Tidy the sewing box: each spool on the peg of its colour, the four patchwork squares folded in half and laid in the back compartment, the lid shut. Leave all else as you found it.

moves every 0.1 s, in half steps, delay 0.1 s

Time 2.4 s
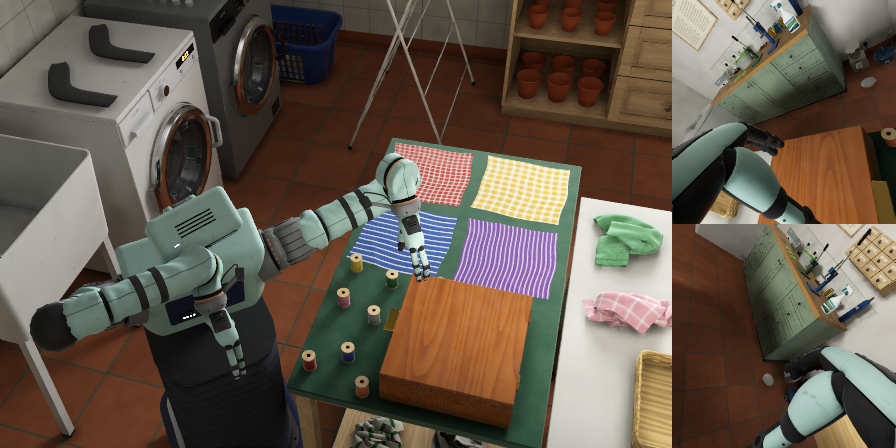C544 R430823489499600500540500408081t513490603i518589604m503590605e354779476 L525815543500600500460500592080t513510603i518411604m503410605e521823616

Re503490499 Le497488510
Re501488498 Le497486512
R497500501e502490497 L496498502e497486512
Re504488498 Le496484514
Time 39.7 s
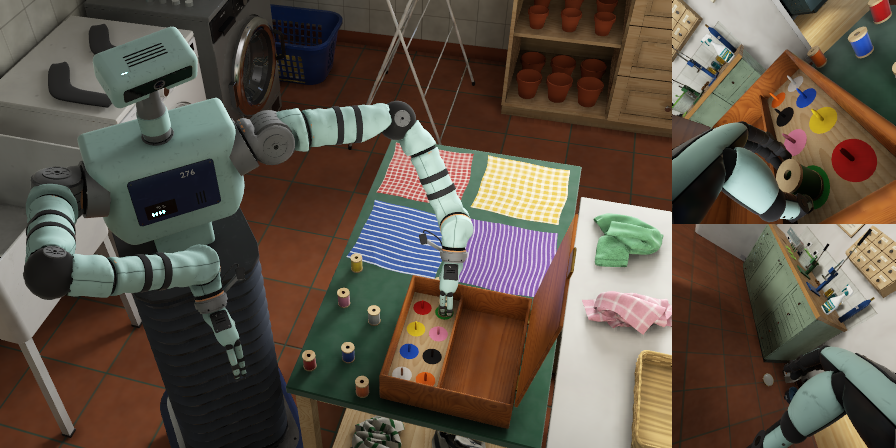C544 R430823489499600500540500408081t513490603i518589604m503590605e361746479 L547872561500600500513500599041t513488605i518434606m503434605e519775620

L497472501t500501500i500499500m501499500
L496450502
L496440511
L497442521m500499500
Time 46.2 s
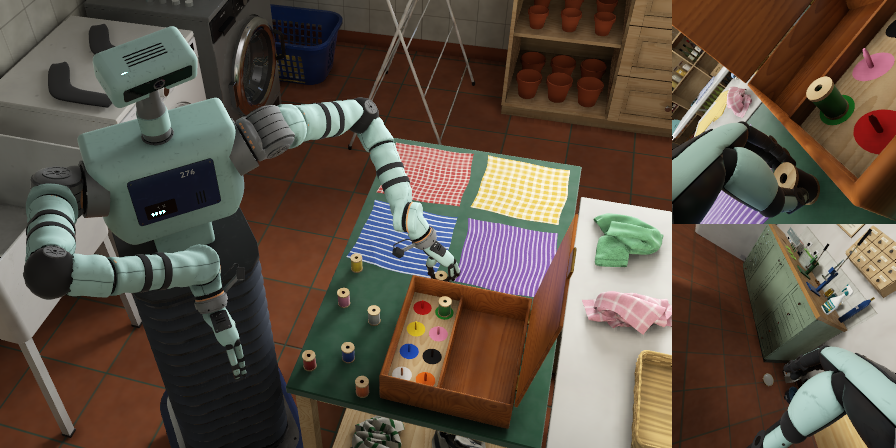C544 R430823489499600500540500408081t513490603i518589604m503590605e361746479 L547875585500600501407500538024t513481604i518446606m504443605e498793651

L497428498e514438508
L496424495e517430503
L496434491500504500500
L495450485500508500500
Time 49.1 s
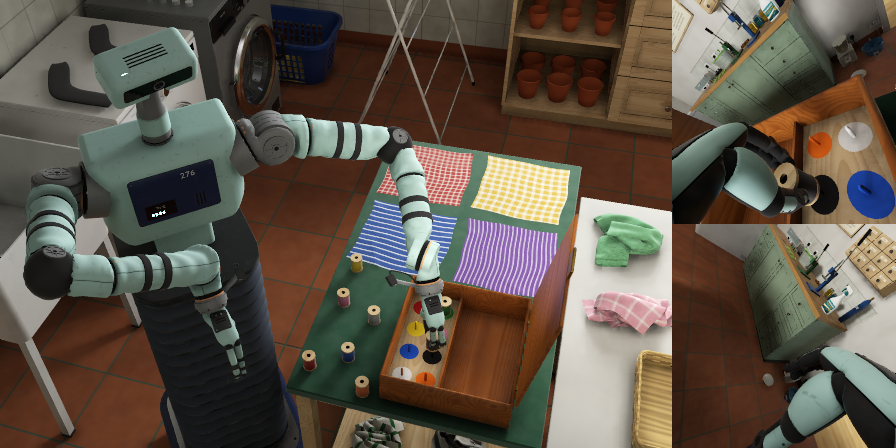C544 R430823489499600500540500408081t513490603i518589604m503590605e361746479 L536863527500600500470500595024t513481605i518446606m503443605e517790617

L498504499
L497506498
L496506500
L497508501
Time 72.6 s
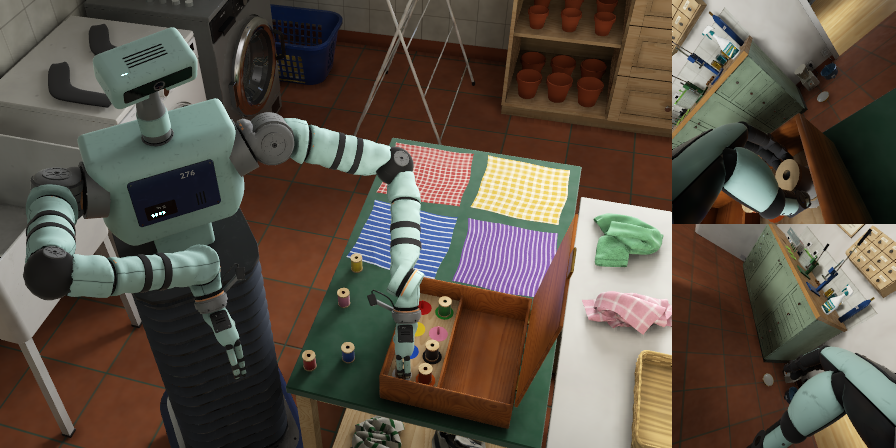C544 R430823489499600500540500408081t513490603i518589604m503590605e361746479 L518872515500600500499500600034t513485605i518437606m504439605e517796604

Li500499499
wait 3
L498496503
hold
hold
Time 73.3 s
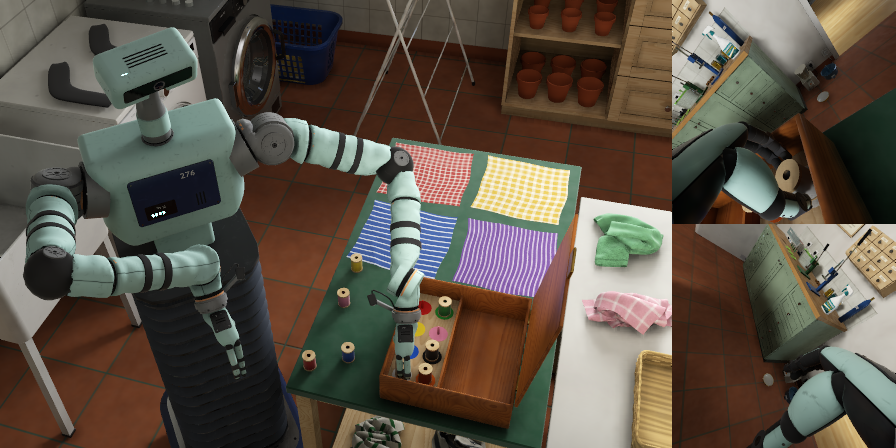C544 R430823489499600500540500408081t513490603i518589604m503590605e361746479 L518872515500600500499500600038t512486605i518436605m503436605e517796605

L497492501
L497484501
L497478501
L496470502
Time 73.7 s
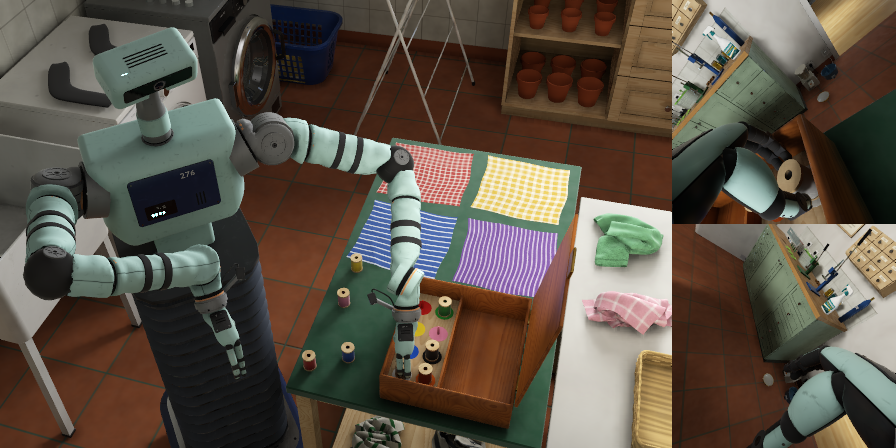C544 R430823489499600500540500408081t513490603i518589604m503590605e361746479 L518871515500600500499500600038t512486605i518436605m503436605e518795605

L496466502
L497474501
hold
hold
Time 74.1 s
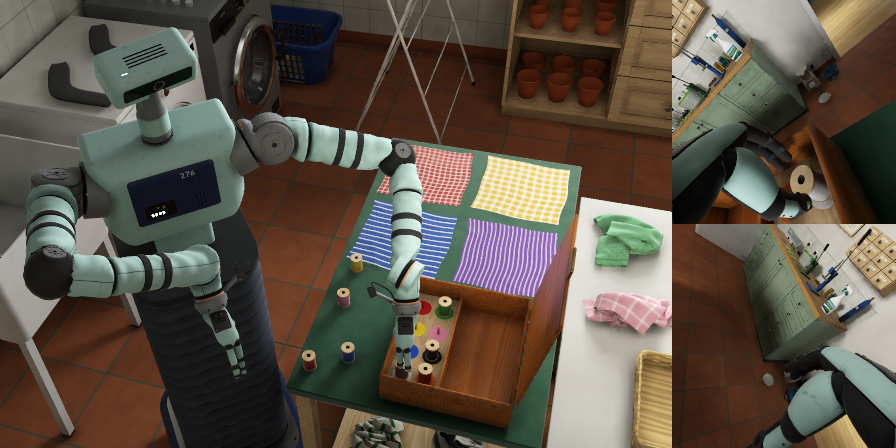C544 R430823489499600500540500408081t513490603i518589604m503590605e361746479 L518865516501600500499500600038t512486605i518436605m504436605e519792606

hold
L491474511t500503500i500497500m500496500
L484454523
L480466534m500497500
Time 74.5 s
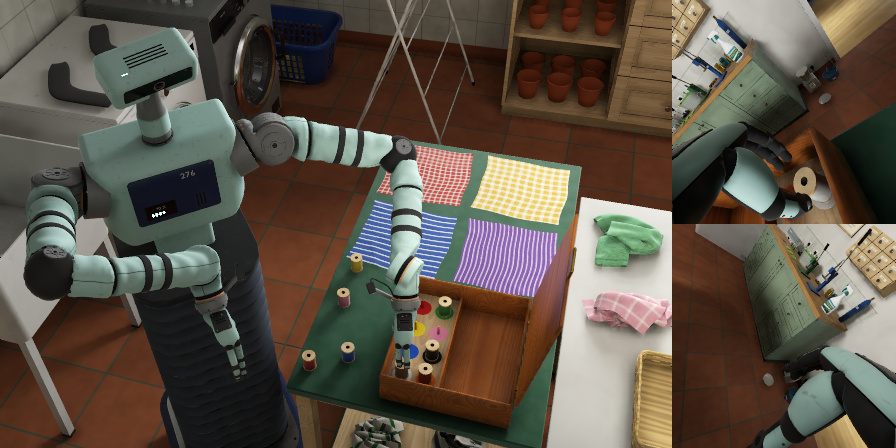C544 R430823489499600500540500408081t513490603i518589604m503590605e361746479 L517862517501600500499500600040t512487605i518434605m503434605e519790607

L474488543
L468496553
L461498565502502501500
L456498574
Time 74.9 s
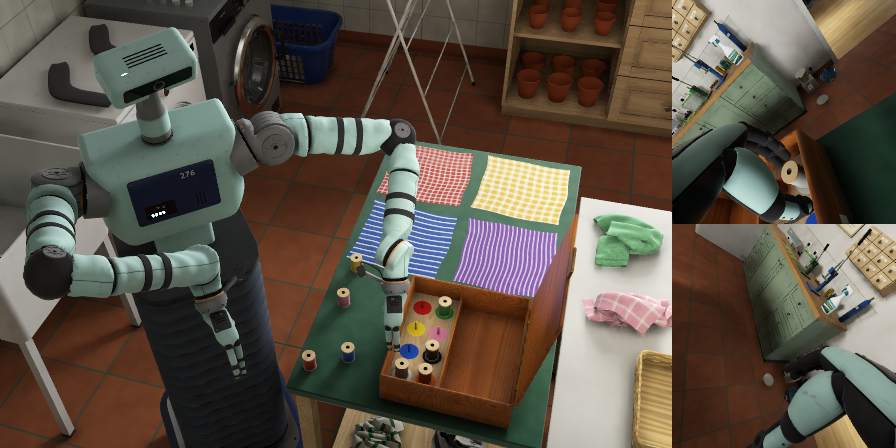C544 R430823489499600500540500408081t513490603i518589604m503590605e361746479 L512859527501600500499500600043t512489605i518433605m503432605e519784615

L453500584500502500500
L449500590
L446498591502502501500
L446498591502504501500
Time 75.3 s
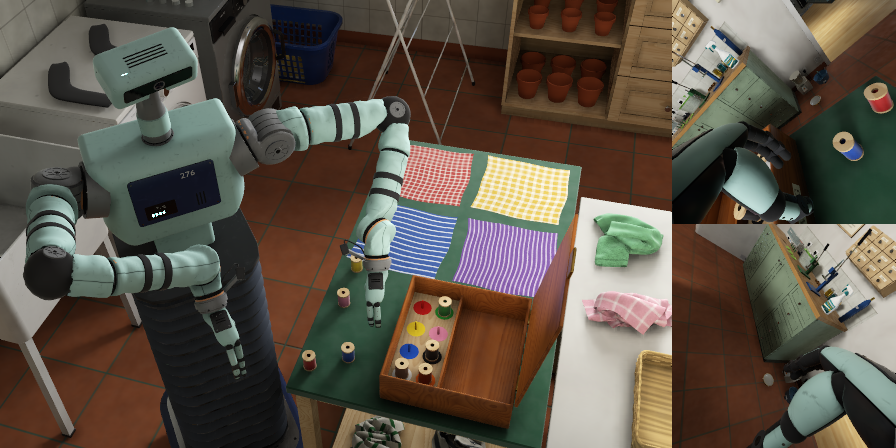C544 R430823489499600500540500408081t513490603i518589604m503590605e361746479 L501859546501600499500501600043t512489605i518433605m503432605e517777628

L449500590e471476560
L453502584e468484562
L457500577502502501500e468486558
Re500500500 L464500565e469488549
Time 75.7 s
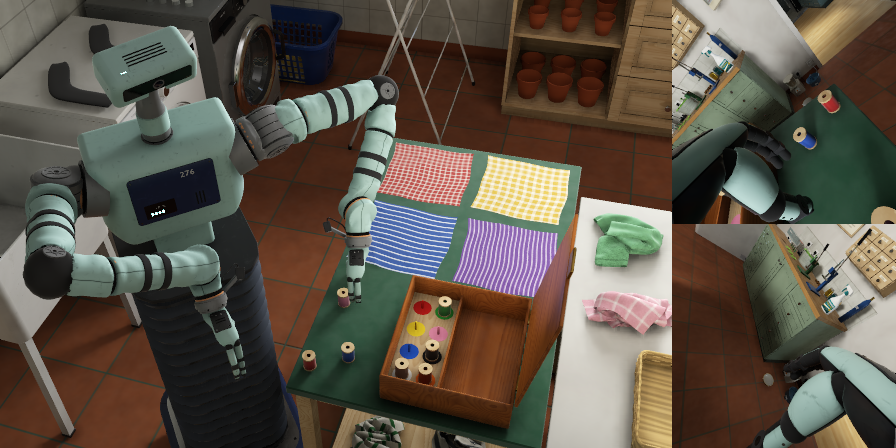C544 R430823489499600500540500408081t513490603i518589604m503590605e361746479 L491860565500600500502500600043t512489605i518433605m503432605e510771642

L471502553500502500500
L478508538
L482516526
L489536519
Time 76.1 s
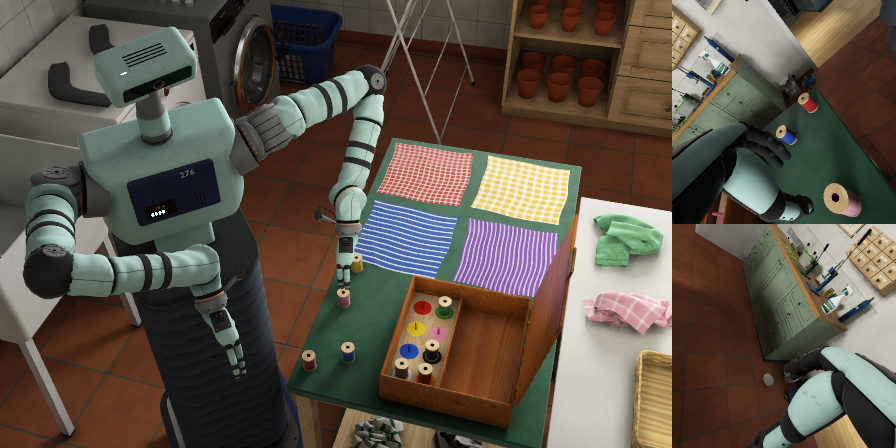C544 R430823489499600500540500408081t513490603i518589604m503590605e361746479 L485861576500600500503500600043t512489605i518433605m503432605e504770652

L492554514
L493556508
L496550502
L497540501
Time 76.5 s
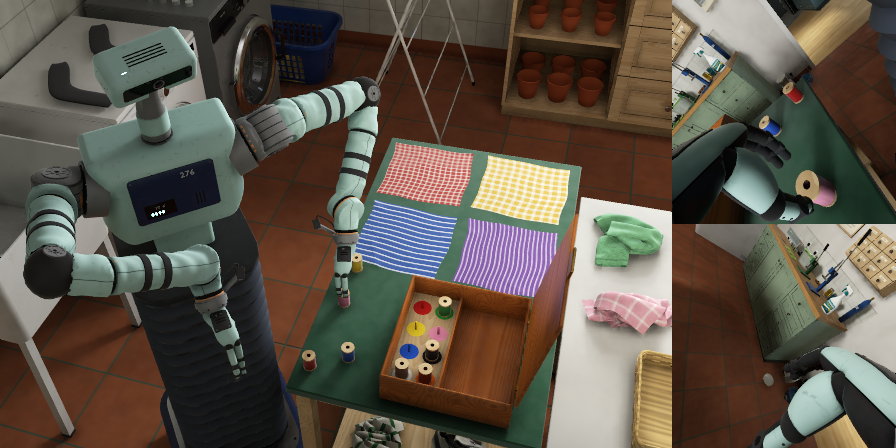C544 R430823489499600500540500408081t513490603i518589604m503590605e361746479 L484873578500600500503500600043t512489605i518433605m503432605e500780654

L497532501
L497522501
L497514501
hold
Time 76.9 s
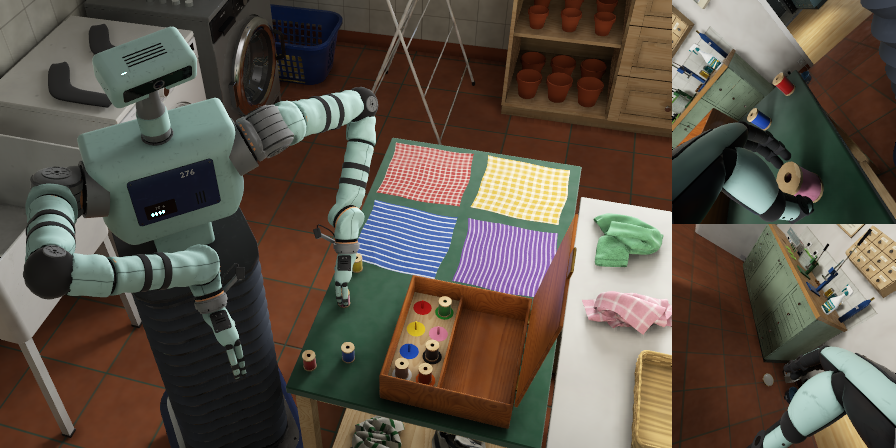C544 R430823489499600500540500408081t513490603i518589604m503590605e361746479 L484880578500600500503500600043t512489605i518433605m503432605e498787654

hold
hold
Lt500494500i500505500m500505500
hold
Lm500505500
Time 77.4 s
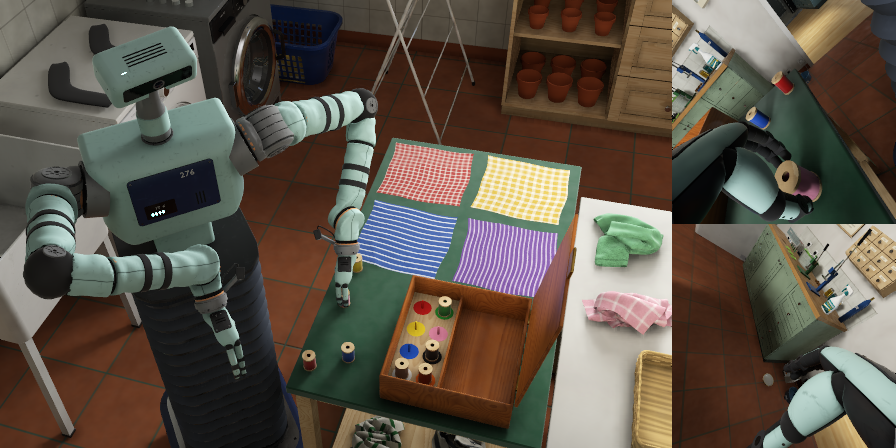C544 R430823489499600500540500408081t513490603i518589604m503590605e361746479 L484881578500600500503500600039t512487605i518435605m503435605e498788654

Lt500495500i500504500m500505500
Lt500495500i500504500m500505500
Li500504500m500505500
Lt500495500i500504500m500505500
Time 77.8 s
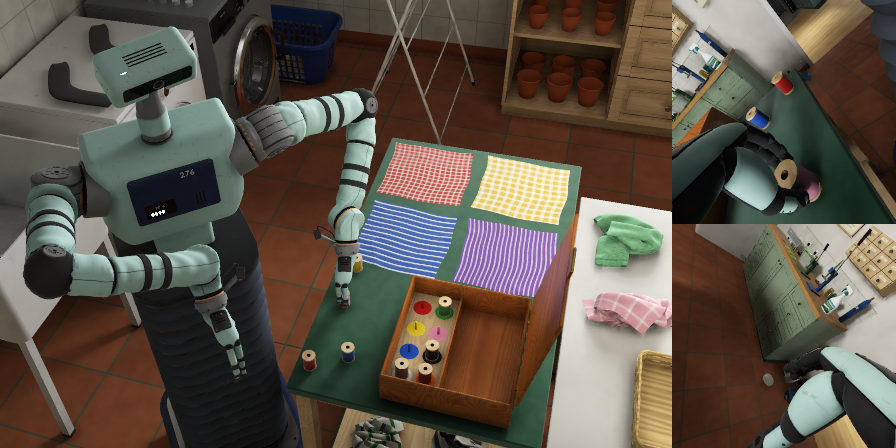C544 R430823489499600500540500408081t513490603i518589604m503590605e361746479 L484881578500600500503500600028t513481605i518440605m504440605e498788654

Lt500499500i500499500m500501500
Lt500494499i500501500
Lt501490497i499504499m500502498
Lt501488497i499507499m500504499
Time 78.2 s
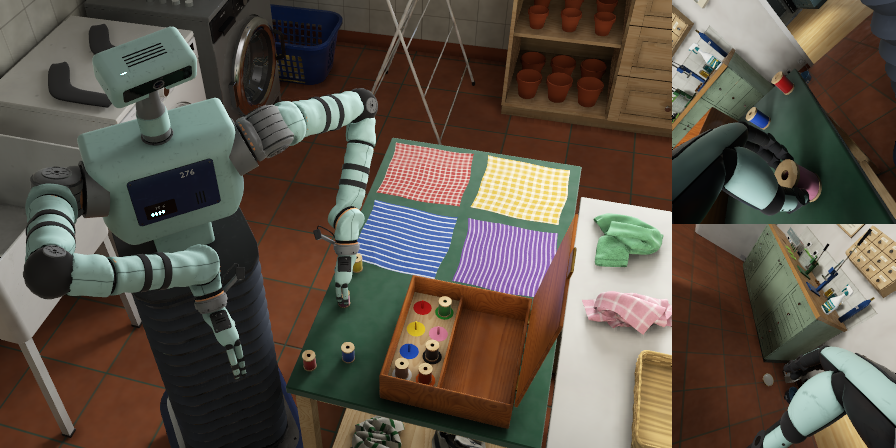C544 R430823489499600500540500408081t513490603i518589604m503590605e361746479 L484881578500600500503500600027t513480605i518440605m503441606e498788654

Lm500505498
Li500508499m500506499
Li500507498
hold
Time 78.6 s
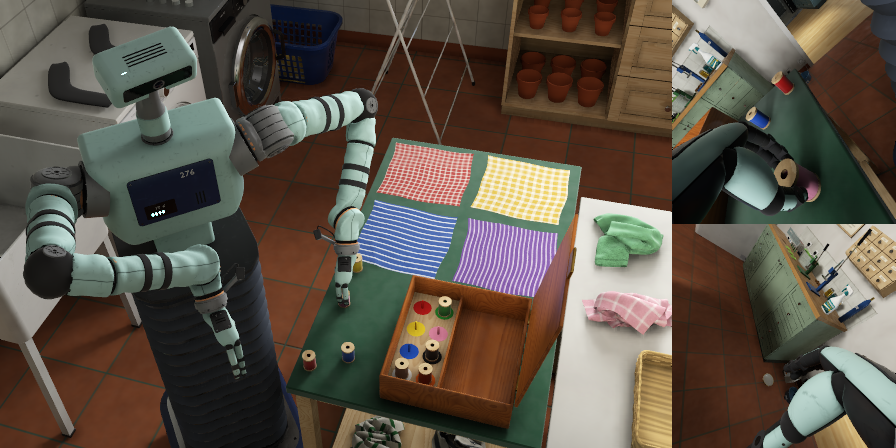C544 R430823489499600500540500408081t513490603i518589604m503590605e361746479 L484881578500600500503500600025t513479604i518441605m503441605e498788654

hold
Le496502502
Le483510513
Le466524522
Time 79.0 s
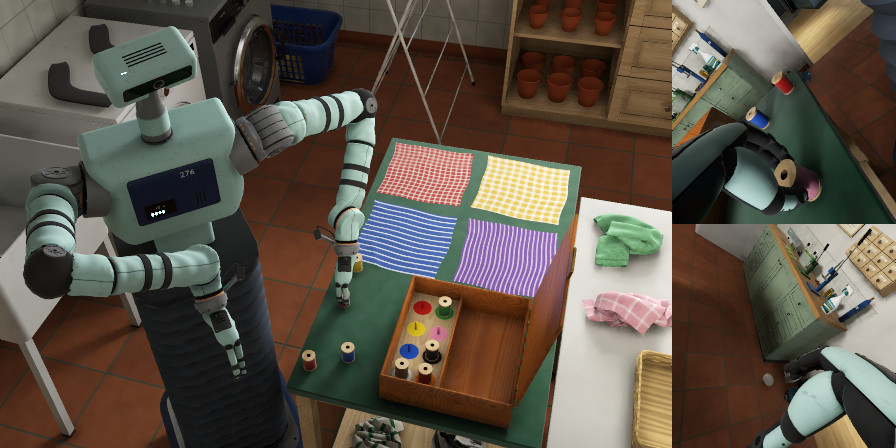C544 R430823489499600500540500408081t513490603i518589604m503590605e361746479 L484881578500600500503500600025t513479604i518442605m503442606e498788654

Le461528523
Le456526527
L499498502500500500500e447532527
Le440540523
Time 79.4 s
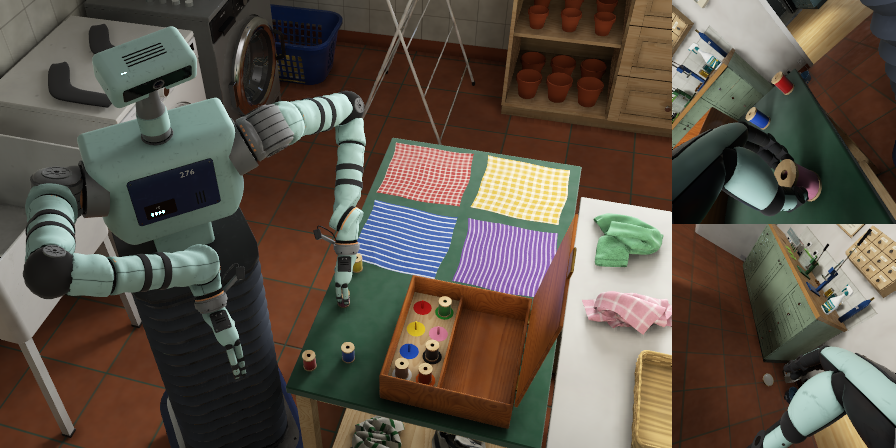C544 R430823489499600500540500408081t513490603i518589604m503590605e361746479 L484881578500600500503500600025t513479604i518442605m503442606e490793659

L497498501t499489497e432544520
Le423550517
L497492501e419548510
L497474501e453520509
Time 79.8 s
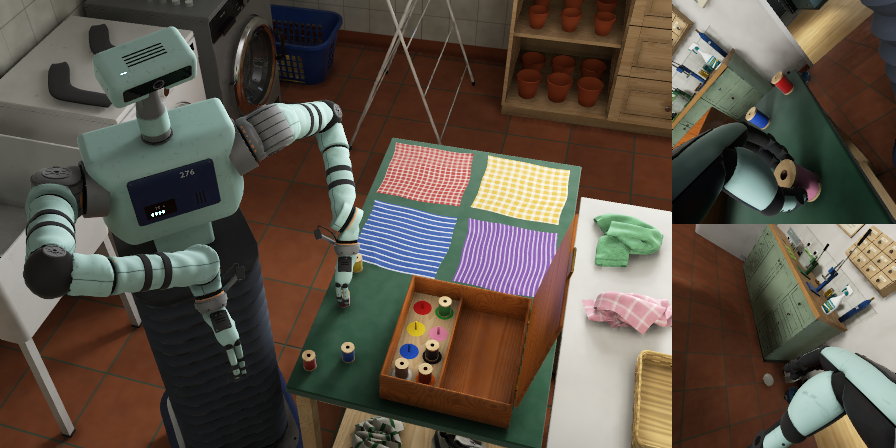C544 R430823489499600500540500408081t513490603i518589604m503590605e361746479 L484881578500600500503500600025t512479604i518442605m503442606e475803664

L498454499e489490510
L498444499e505476512
L498440499e509470512
L500432500e515462514
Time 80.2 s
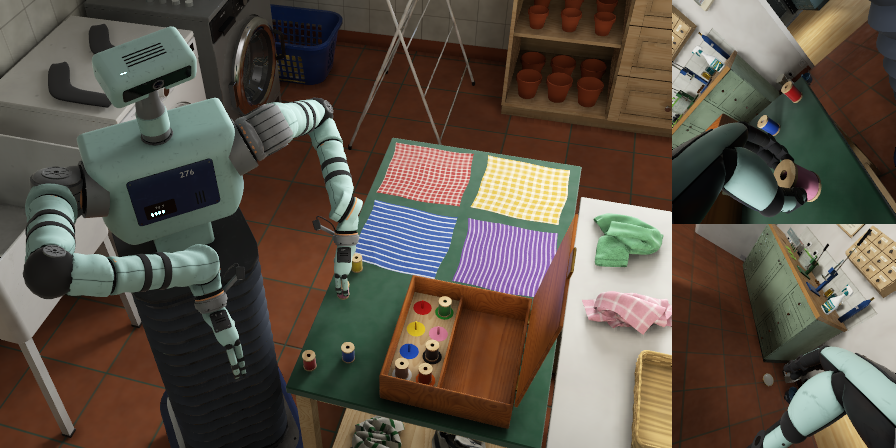C544 R430823489499600500540500408081t513490603i518589604m503590605e361746479 L484871578500600500503500600025t512479604i518442605m503442606e469803667

L501428498e519460511
L506436494e522468506
L511450490
L520472486
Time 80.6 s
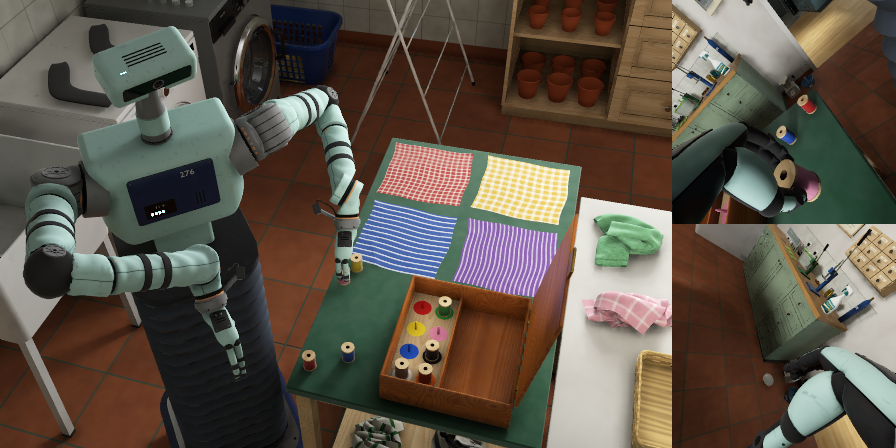C544 R430823489499600500540500408081t513490603i518589604m503590605e361746479 L485857577500600500503500600025t512479604i518442605m503442606e473795669

L532488482500498500500
L546494474500496500500t502489498m501505498
L555494465
L565496462500498500500
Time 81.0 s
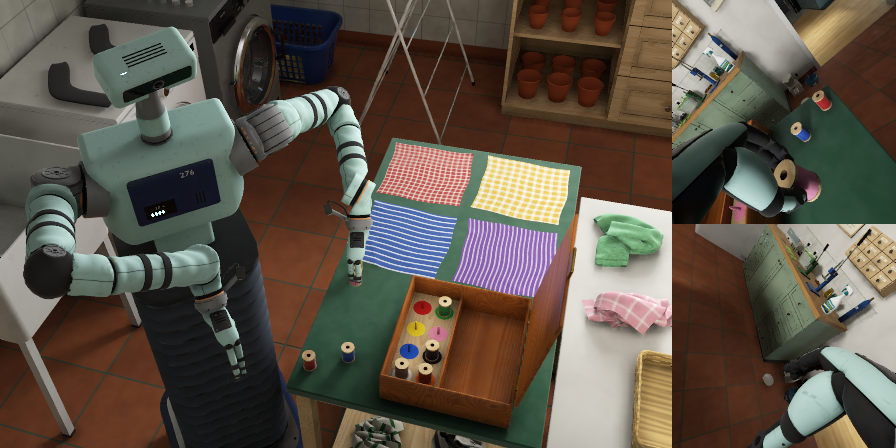C544 R430823489499600500540500408081t513490603i518589604m503590605e361746479 L494855572500600500502500600025t512479604i518442605m503442606e481793665

L572496457500496500500e552510456
L579494454499496497500
L579494454499496497500
L579496454
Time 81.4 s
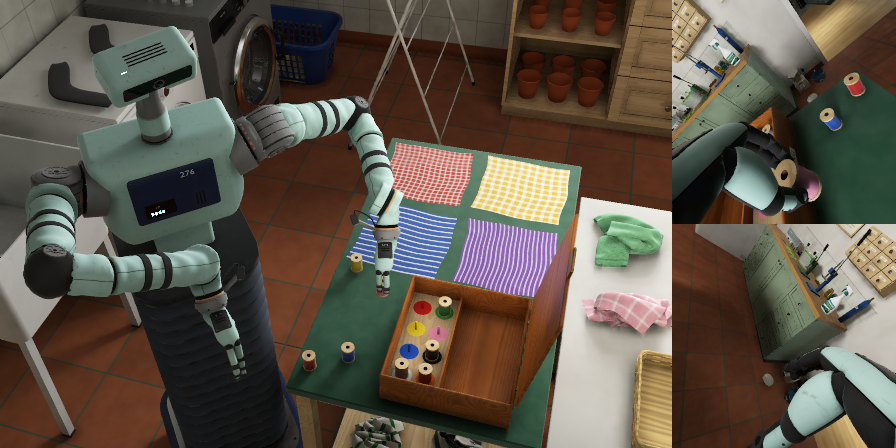C544 R430823489499600500540500408081t513490603i518589604m503590605e361746479 L511854562500600501500499600025t513480605i518442605m503442605e494794655

L578496455498498499500
L571494459498496499500
L565494462
L556496468501496498500
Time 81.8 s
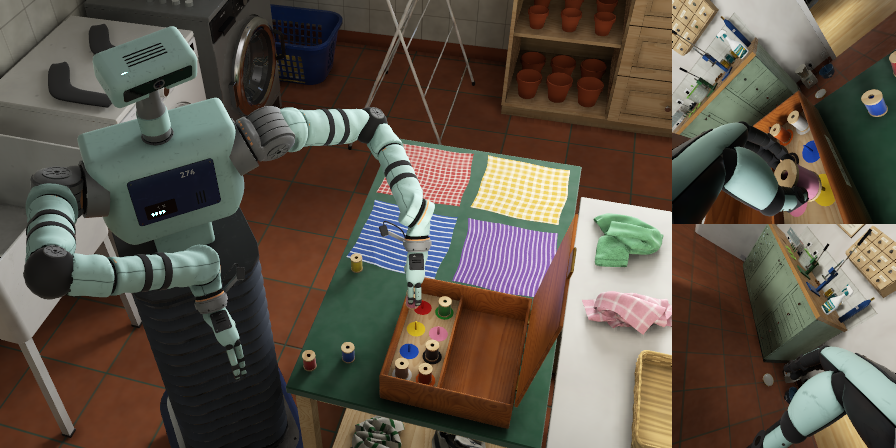C544 R430823489499600500540500408081t513490603i518589604m503590605e361746479 L528854552499600500497500600025t513480605i518442605m503442605e504795643

L546498474
L536502479
L527510486
L518528490498498499500
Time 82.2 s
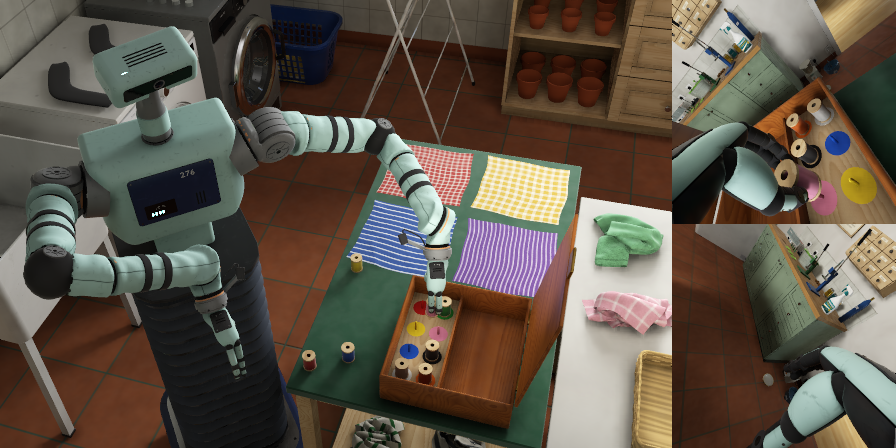C544 R430823489499600500540500408081t513490603i518589604m503590605e361746479 L539855546499600501496499600025t513480605i518442605m503442605e508797634

L514540492
L507532497
L498516499
hold
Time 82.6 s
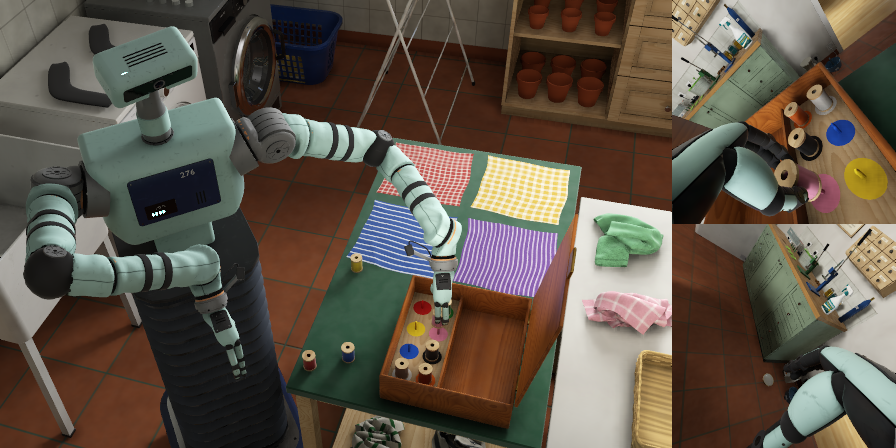C544 R430823489499600500540500408081t513490603i518589604m503590605e361746479 L542863545499600500495500600025t513480605i518442605m503442605e508803630

hold
Lt499489497
hold
L499498502
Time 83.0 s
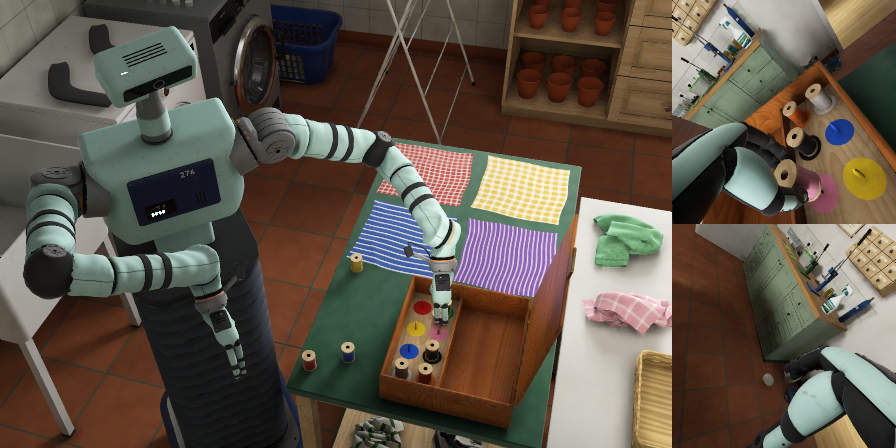C544 R430823489499600500540500408081t513490603i518589604m503590605e361746479 L541863545499600500495500600025t512480604i518442605m503442605e508803629

L500502500
L499504497
L498506499
L497506501
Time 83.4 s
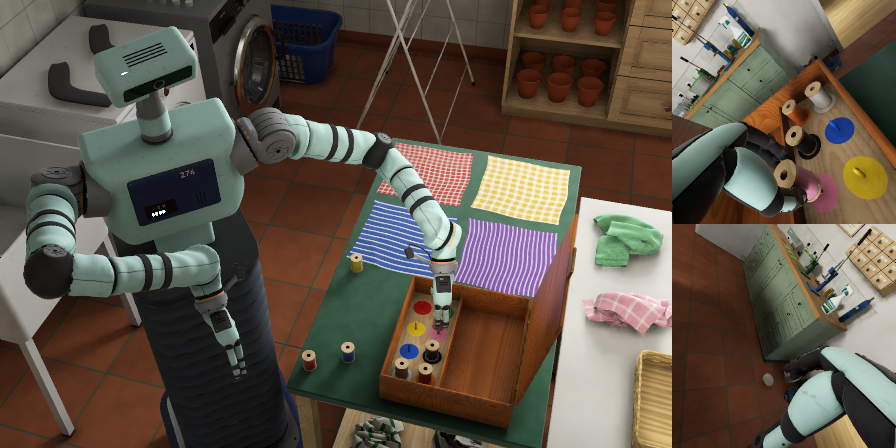C544 R430823489499600500540500408081t513490603i518589604m503590605e361746479 L542865544499600500495500600025t512480604i518442605m503442605e507804629

L497506501
L497508501t502489498i499505499
L497508501
L497508501
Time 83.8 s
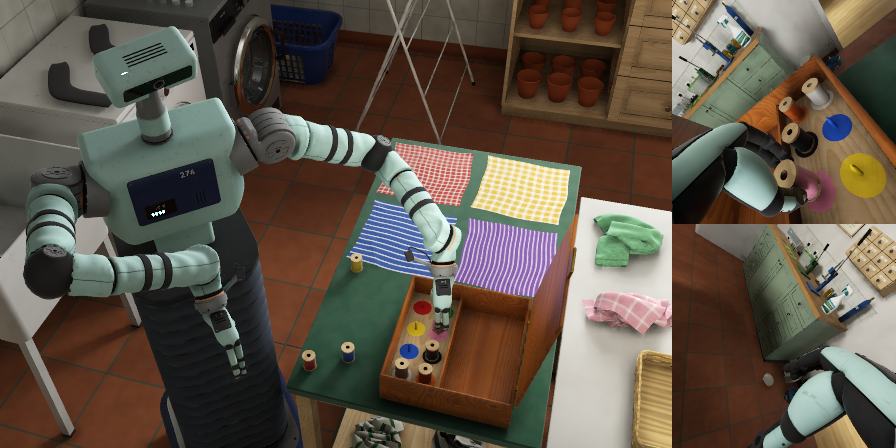C544 R430823489499600500540500408081t513490603i518589604m503590605e361746479 L542867544499600500495500600025t512480604i518442605m503442605e507805628

L497508501
L496506502
L496506502
L499508502
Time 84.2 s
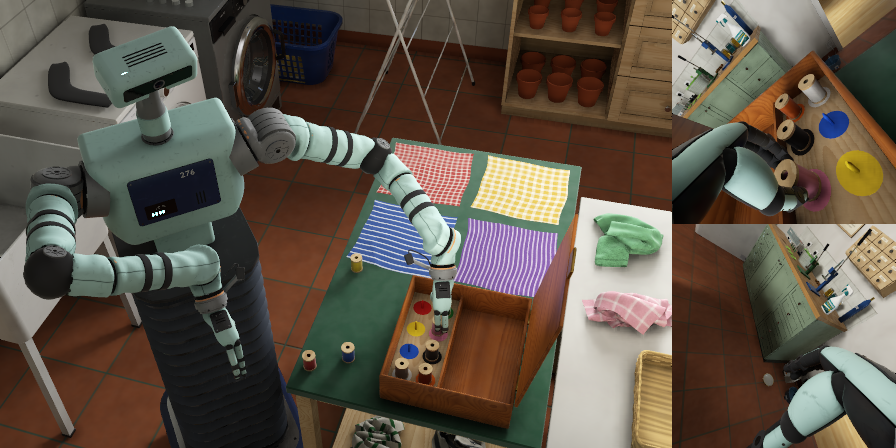C544 R430823489499600500540500408081t513490603i518589604m503590605e361746479 L542870544499600500495500600025t513479605i517442605m503442605e506807627

L499508502
L497506501
hold
hold
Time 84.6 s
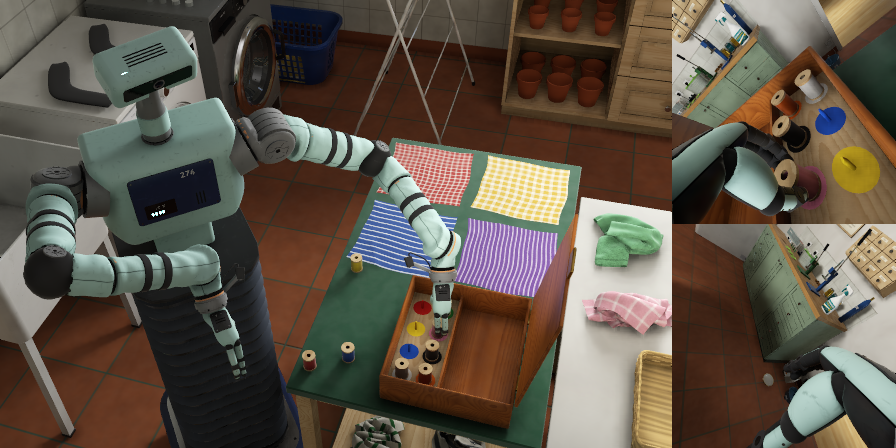C544 R430823489499600500540500408081t513490603i518589604m503590605e361746479 L542872544499600500495500600025t513479605i517442605m503442605e506808627

Lt499489497
hold
Lt499492498i500504499m500504498
Lt500497500i500501500m500501500
Lt501501500i500499500m500499500
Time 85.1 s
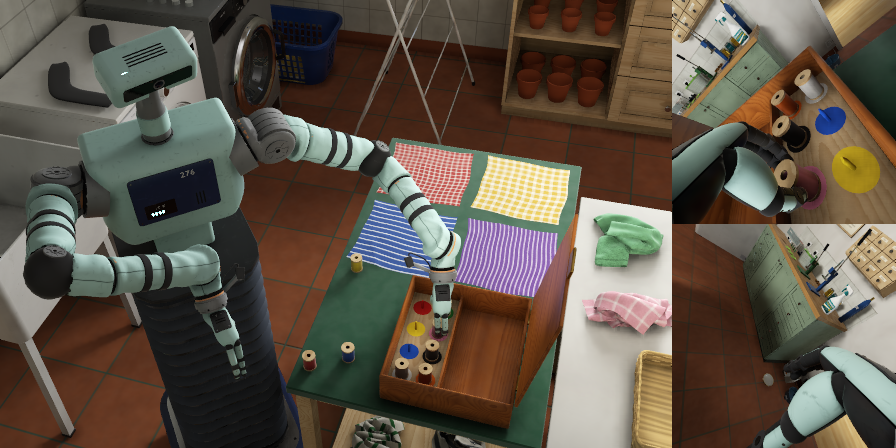C544 R430823489499600500540500408081t513490603i518589604m503590605e361746479 L542872544499600500495500600025t512480604i518442605m503442605e505808627

Lt501501500i500498500m500499500
Lt501502500i500498500m500498500
Lt500502500i500497500m500498500
Lt500506500i500494500m500494500
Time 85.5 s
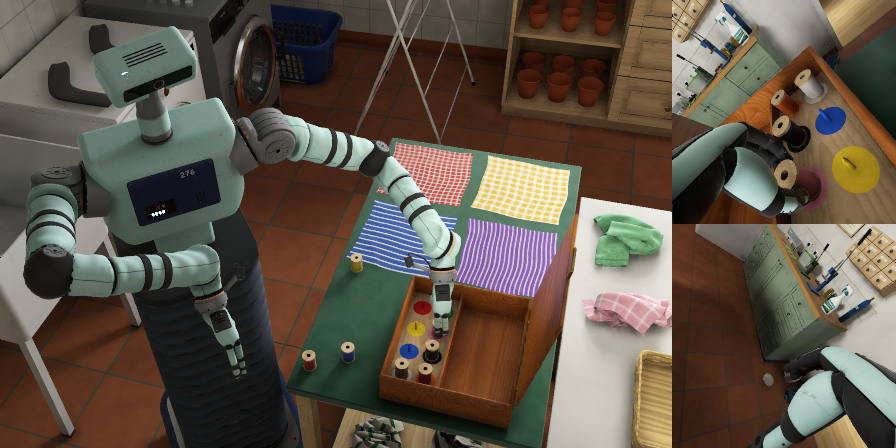C544 R430823489499600500540500408081t513490603i518589604m503590605e361746479 L542872544499600500495500600029t513482605i518440605m503440605e505808627

Lt500506500
Li500497500
Lt500502500
hold
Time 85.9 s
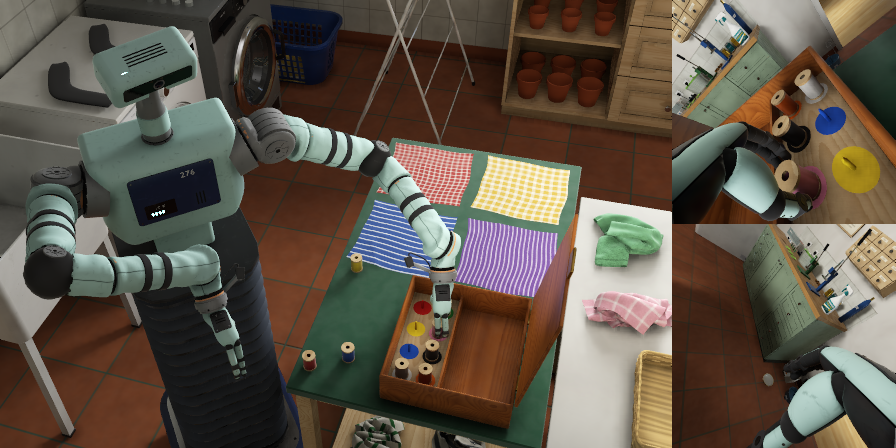C544 R430823489499600500540500408081t513490603i518589604m503590605e361746479 L542872544499600500495500600040t513487605i518434605m503434605e505808627

hold
L497472501t500501500i500498500m500498500e504494505
L495446501
L482440499
L470444496500502500500
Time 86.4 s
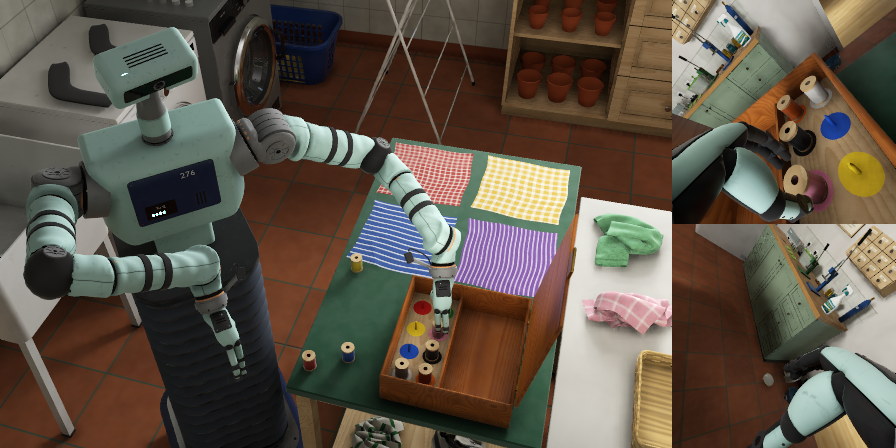C544 R430823489499600500540500408081t513490603i518589604m503590605e361746479 L541867544500600500495500600042t513488605i518433605m503433605e506806629

L455466494500504500500
L439488489500506500500
L422496486500508500500
L409498485500508500500e489512507
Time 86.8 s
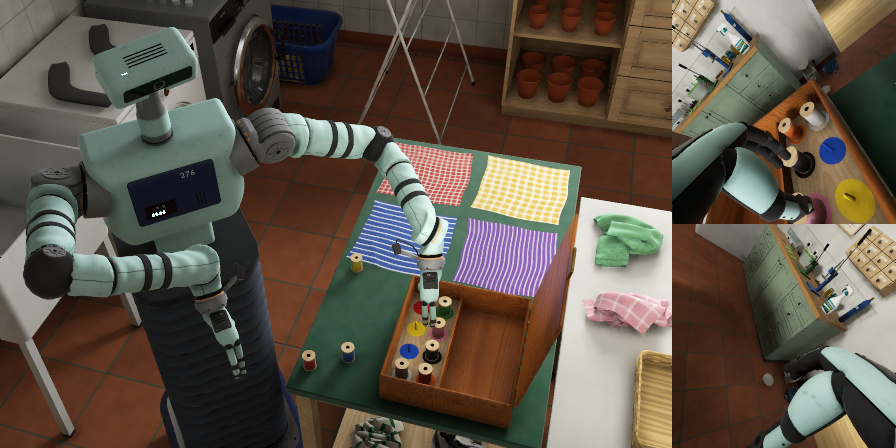C544 R430823489499600500540500408081t513490603i518589604m503590605e361746479 L532860543500600500498500600043t513488605i518432605m503432605e507801632

L400498485500508500500e484522504
L395498484499510502500e484526500
L396498483499510502500e485528494
L404500482500508500500e486532489
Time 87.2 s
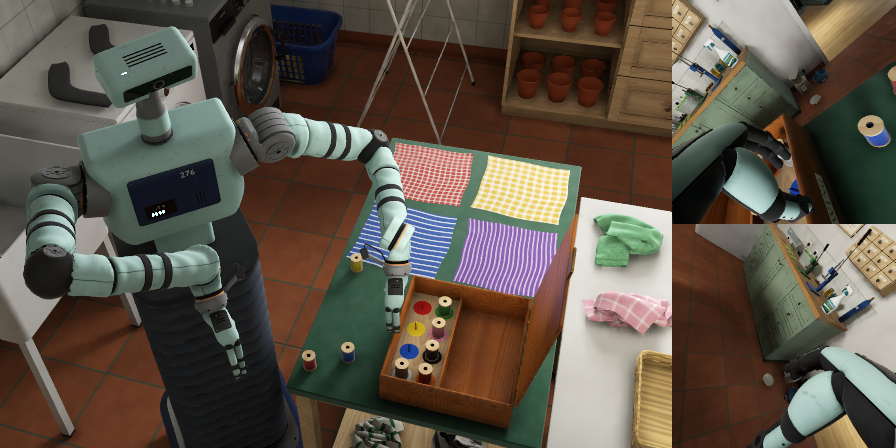C544 R430823489499600500540500408081t513490603i518589604m503590605e361746479 L511860539501600500504500600043t513488605i518432605m503432605e504805634

L418500486500508500500e485530486
L430500489499508502500e487528487
L447506492499506502500e487524490
L464516495500504500500e486522492
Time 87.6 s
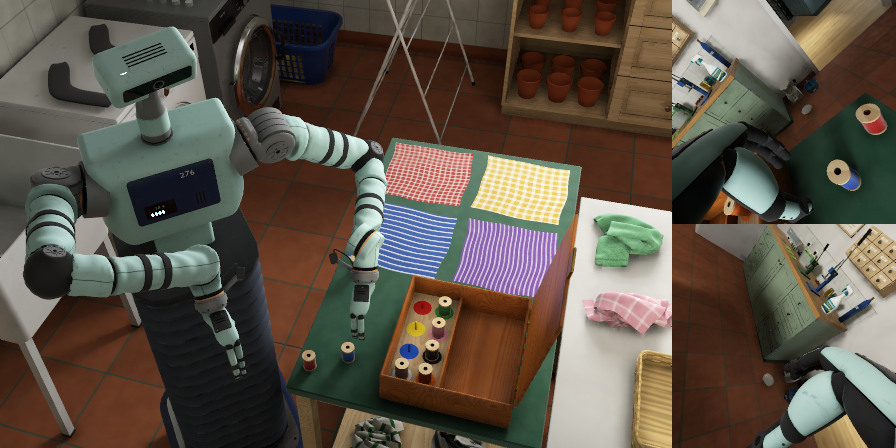C544 R430823489499600500540500408081t513490603i518589604m503590605e361746479 L492860535501600500510500599043t513488605i518432605m503432605e501812631

L476536497e478526494
L484556500e473532495
L490556501e476528497
L496548502e480520498
